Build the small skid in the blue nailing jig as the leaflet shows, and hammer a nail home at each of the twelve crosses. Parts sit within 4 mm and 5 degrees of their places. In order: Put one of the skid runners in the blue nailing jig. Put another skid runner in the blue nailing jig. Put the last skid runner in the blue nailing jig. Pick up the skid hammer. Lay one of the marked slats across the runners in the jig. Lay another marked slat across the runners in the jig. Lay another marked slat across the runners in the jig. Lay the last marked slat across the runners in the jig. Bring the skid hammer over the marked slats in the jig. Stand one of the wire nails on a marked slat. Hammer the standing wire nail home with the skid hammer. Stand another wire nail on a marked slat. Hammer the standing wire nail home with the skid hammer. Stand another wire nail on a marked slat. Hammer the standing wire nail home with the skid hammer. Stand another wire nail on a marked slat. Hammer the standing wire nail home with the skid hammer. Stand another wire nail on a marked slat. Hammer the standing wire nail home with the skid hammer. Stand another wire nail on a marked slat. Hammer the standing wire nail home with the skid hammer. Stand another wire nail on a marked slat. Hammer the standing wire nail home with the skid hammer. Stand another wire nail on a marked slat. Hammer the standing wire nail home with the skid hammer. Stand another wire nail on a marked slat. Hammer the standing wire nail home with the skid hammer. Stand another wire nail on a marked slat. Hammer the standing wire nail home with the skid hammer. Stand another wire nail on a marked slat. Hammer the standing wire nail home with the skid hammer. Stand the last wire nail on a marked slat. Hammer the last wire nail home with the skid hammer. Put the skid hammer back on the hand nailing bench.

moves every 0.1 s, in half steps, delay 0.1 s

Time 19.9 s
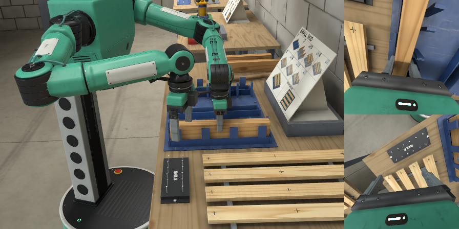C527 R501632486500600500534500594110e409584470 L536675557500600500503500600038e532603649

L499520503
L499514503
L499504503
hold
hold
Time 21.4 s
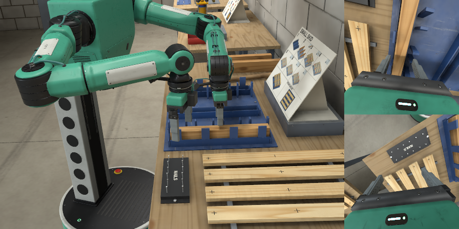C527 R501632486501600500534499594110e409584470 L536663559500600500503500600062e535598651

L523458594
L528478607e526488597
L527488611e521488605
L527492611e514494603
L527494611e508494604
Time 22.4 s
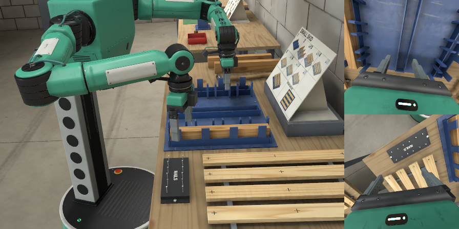C527 R501632486501600500534499594110e409584470 L551653614500600499504501600062e542590704

L527492609e475488590
L527492609e471484589
L527490609e465486587
L527490609e461490582
L529490609e458488579
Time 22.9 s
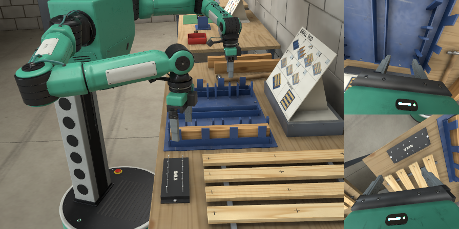C527 R501632486501600500534499594110e409584470 L558651644500600499504501600062e534587731

L527492609
L527492609
L527492609502502499500
L529490609
L529490609
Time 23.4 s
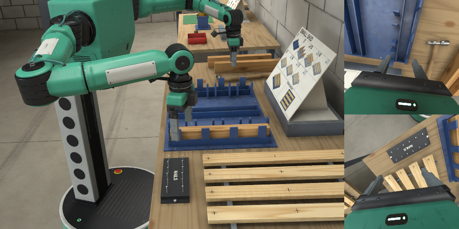C527 R501632486501600500534500594110e409585470 L566649673500600500504500600062e521584752

L527492609e454484549
L527492609
L529490609
L526490608
L526492608
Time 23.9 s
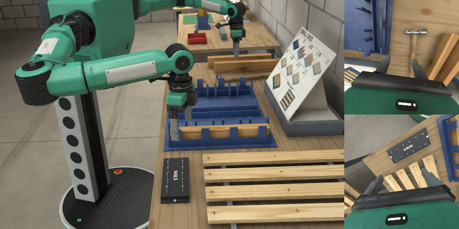C527 R501632486501600500534500594110e409584470 L574647702500600500505500600062e507581765

L526492608
L528490607
R498498501 L528490607
L526490608500502500500
L526490608
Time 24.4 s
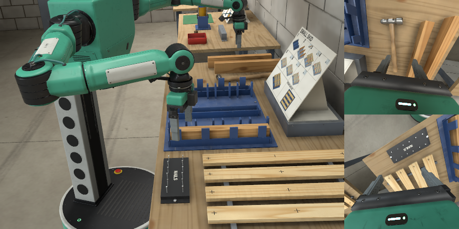C527 R501632486500600500534500594110e409584470 L582645732500600499505501600062e498581772

L524492596
L518494574
L511494547e504490501
L503496520e503494497
hold
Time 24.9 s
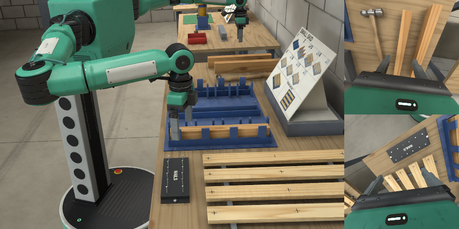C527 R502632486500600500534500594110e409584470 L587644752499600499505501600062e496580773

hold
hold
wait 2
L497496497
hold
hold
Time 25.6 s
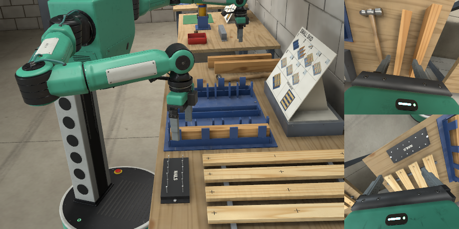C527 R502632486500600500534500594110e409584470 L587644752500600500505501600062e496580773

hold
L506520498
L514544497
L522568496
L528580494501498497500
L528584494
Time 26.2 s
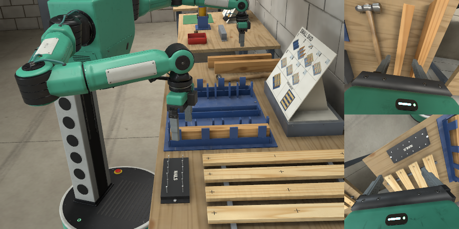C527 R501632486500600500534500594110e409584470 L590653751499600499505501600062e500582770

L524580496
L520574497e535522468
L518568498
L514556497
L508544499
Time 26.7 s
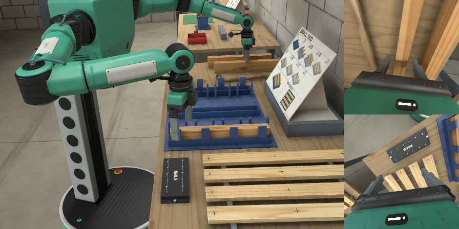C527 R502632486501600500534500594110e409584470 L597674750500600500505500600062e509588763

L503522501
hold
hold
hold
L499498498500500500460
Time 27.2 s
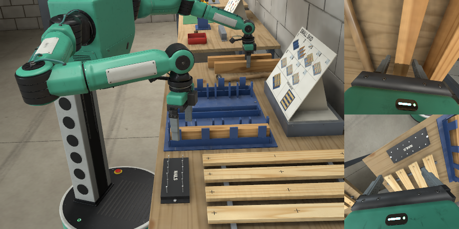C527 R501632486500600500534500594110e409584470 L598681750500600500505500600062e511591760

L499498498500500500460
L497498499500500500460
L498498501500500500462
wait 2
L498492501
L497470499
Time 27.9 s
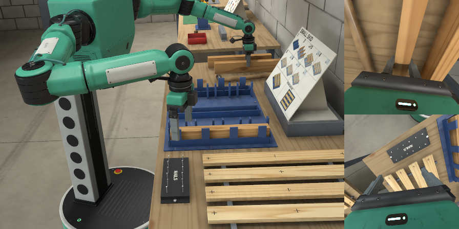C527 R501632486500600500534500594110e409584470 L598681750500600500505500600038e512591760

L497440499
L495408498
L490392495
L466404482
L438432469
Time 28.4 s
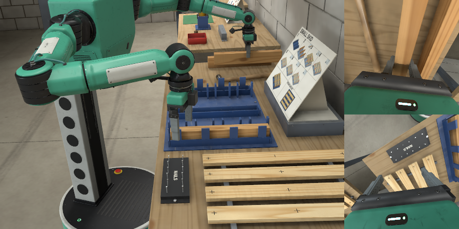C527 R502632486500600500534500594110e409584470 L597664750500600500505500600038e508586764

L416462460
L405486454
L402498446
L406498438
L416496426
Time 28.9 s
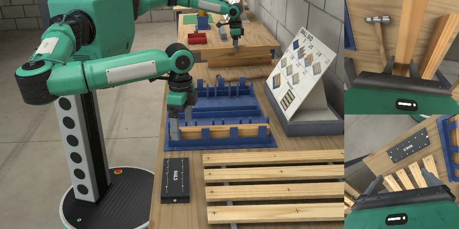C527 R501632486500600500534500594110e409584470 L576656739501600500504500600038e492581775

L426498414
L438498405
L448498402
L456498397e541506479
L462498395e551506471
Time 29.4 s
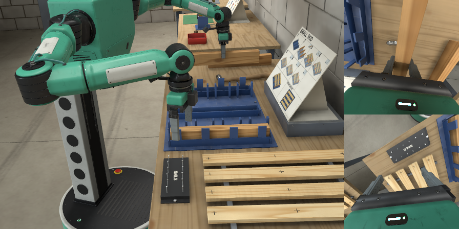C527 R502632486500600500534500594110e409584470 L558656716501600500504500600038e490581777

L470496394500500500500e559508464
L472498393
L476498392
L478498393498500501500
L478496393
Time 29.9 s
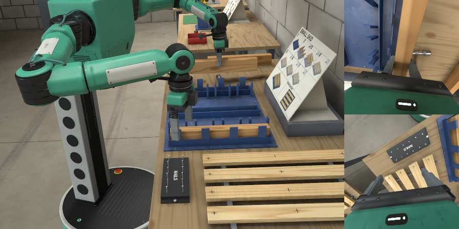C527 R502632486500600500534500594110e409584470 L551656687501600501504499600038e505583767

L478496393e572512427
L478498393500500500500e571514419
L478498393e567516414
L477498394e562516412
L477496394e558512407
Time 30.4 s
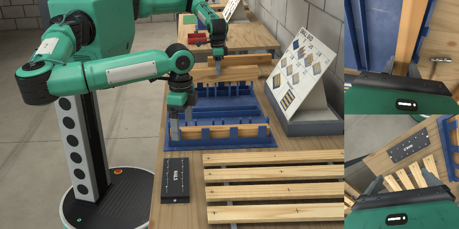C527 R502632486500600500534500594110e409584470 L545657658500600501503499600038e524588747

L478496393e553510404
L479496395
L479496395
L479496399
L483496417
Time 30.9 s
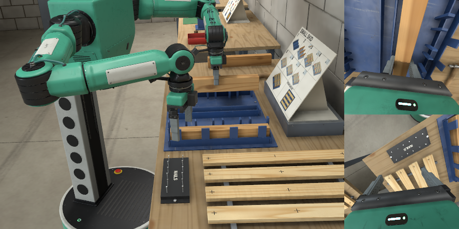C527 R501632486500600500534500594110e409584470 L540657628500600501503499600038e537591721

L487496441e514504440
L492496471e507498468
L495496493
hold
hold
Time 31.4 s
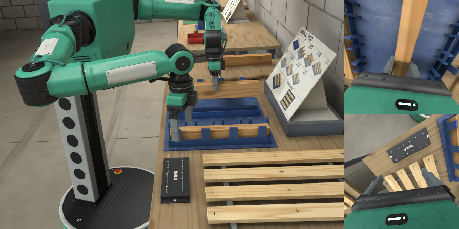C527 R501632486500600500534500594110e409584470 L537657614500600501503499600038e541593707

hold
hold
L499496504
L500498506
hold
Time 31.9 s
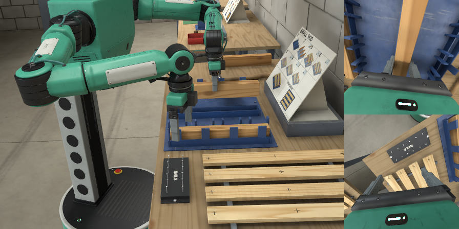C527 R501632486500600500534500594110e409584470 L538657614500600501503499600038e541593707

L499496503
hold
hold
L498514501500498500500
L497534499
L497550499
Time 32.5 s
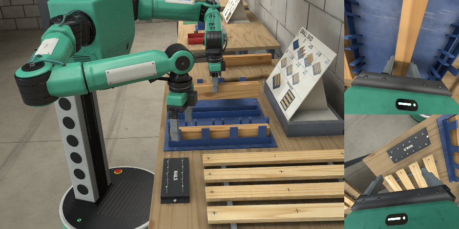C527 R501632486501600500534500594110e409584470 L538660615500600501502499600038e541593707

L498556501
L499556503
L498548501e496522495
L498536501e498514494
L498528501e498514494
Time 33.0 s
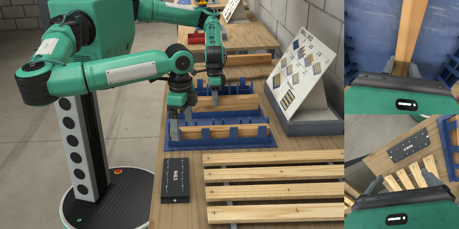C527 R501632486500600500534500594110e409584470 L537675614500600501503499600038e539601705

L498524501e497514497
L498518501e497512497
L500508500e499504498
hold
hold
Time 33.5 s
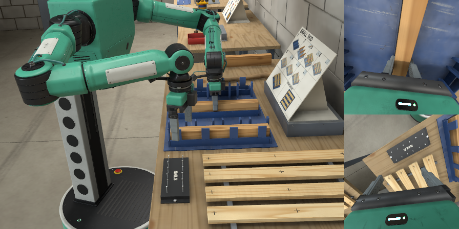C527 R501632486501600500534500594110e409584470 L537679614500600501503499600038e539604705

hold
L498504501498498501524
hold
hold
hold
L499484504
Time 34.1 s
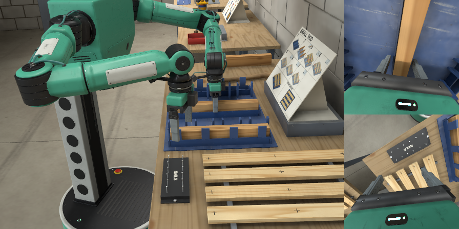C527 R501632486500600500534500594110e409584470 L537680614500600500502500600062e539604705

L499458504
L500430506
L500408511
L505410532e503452533
L515430565e493458562
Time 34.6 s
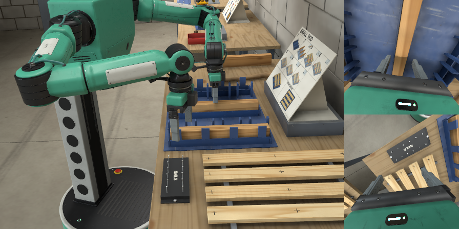C527 R501632486501600500534500594110e409584470 L538667615500600500502500600062e540598707

L522454590e481468583
L525476604e471478596
L525488606e464482596
L525490606500498500500
L525490606
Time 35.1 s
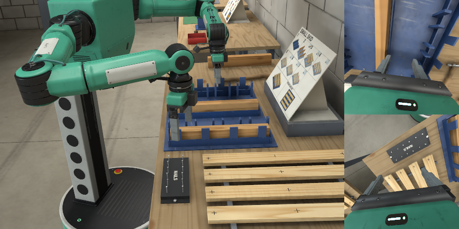C527 R501632486501600500534500594110e409584470 L543655638500600499502501600062e534589730

L526492608
L525492606
L525490606
L525490606e445480565
L527490605500498500500
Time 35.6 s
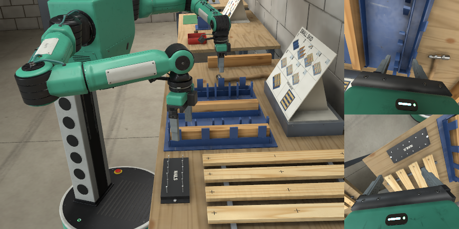C527 R501632486501600500534500594110e409584470 L551653666500600499501501600062e519586754

L527490605
L525490606503498501500
L525490606
L525490606
L525490604
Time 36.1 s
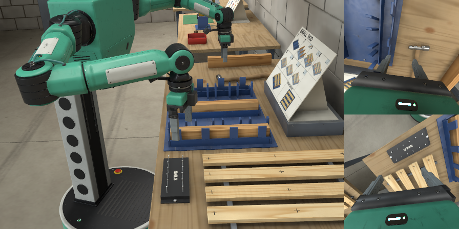C527 R501632486501600500534500594110e409584470 L558651695499600500500500600062e503582769

L525490604499498498500
L525490606
L525490606
L525490604
L525490604502498499500
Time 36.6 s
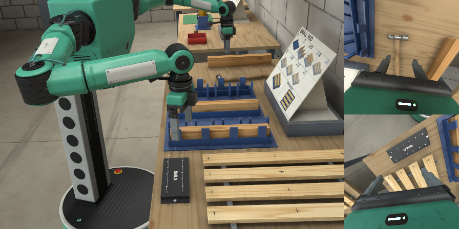C527 R501632486501600500534500594110e409584470 L565649724500600499499501600062e490580777

L525490606
L525488604
L525488604
L525490604
L525490604
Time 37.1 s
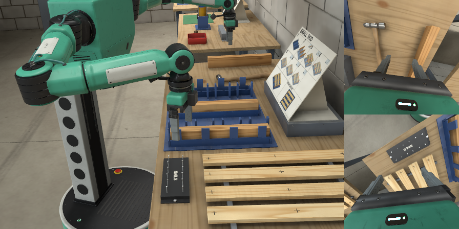C527 R501632486500600500534500594110e409584470 L573646752500600499498501600062e484578779

L527490603502498499500
L522490590
L517492570
L510494545
L502496518
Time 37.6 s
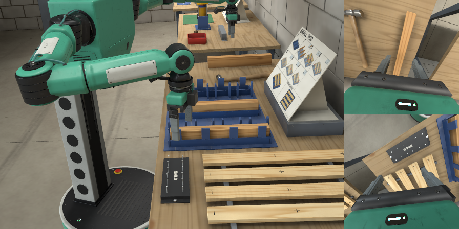C527 R502632486500600500534500594110e409584470 L579644777499600499498501600062e486579778

L499496503
hold
hold
hold
hold
L497498497
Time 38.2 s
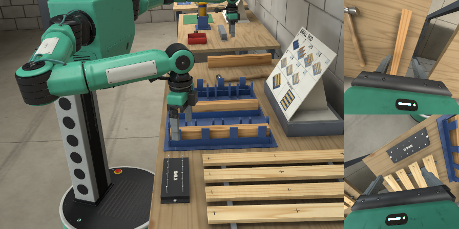C527 R502632486500600500534500594110e409584470 L580644780500600500498500600062e487579778

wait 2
L497496499
hold
L499500498
L506520498
L513542495500502500500
L522564490500504500500
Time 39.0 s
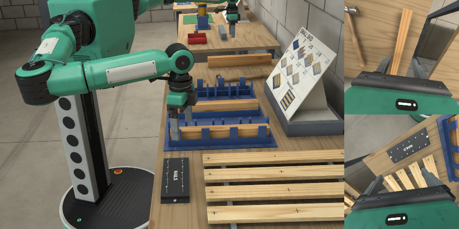C527 R501632486501600500534500594110e409584470 L580646779500600500497500600062e488580778

L526578489499506498500
L526584489499506498500
L524580491500504500500
L521574494
L518568496
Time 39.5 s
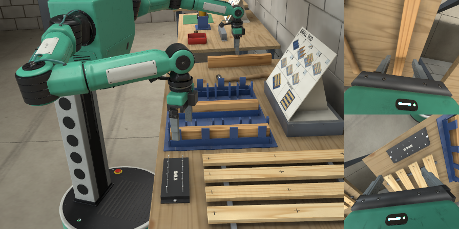C527 R502632486500600500534500594110e409584470 L587667777499600499502501600062e498586772

L511556496
L508542497501502497500
L504520501
hold
hold
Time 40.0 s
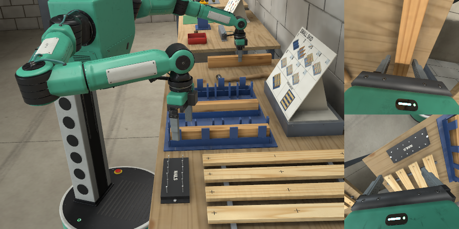C527 R502632486500600500534500594110e409584470 L591681776500600500503500600062e504592767

hold
hold
L497498499
L497498499500500500460
L498498501500500500460
L498496501500500500460
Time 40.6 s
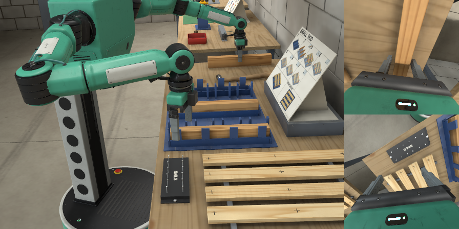C527 R502632486500600500534500594110e409584470 L591681776500600500503500600043e504592767

L497496499500500500462
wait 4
L497482499
L497458499
L497428499e491470512
L497402497
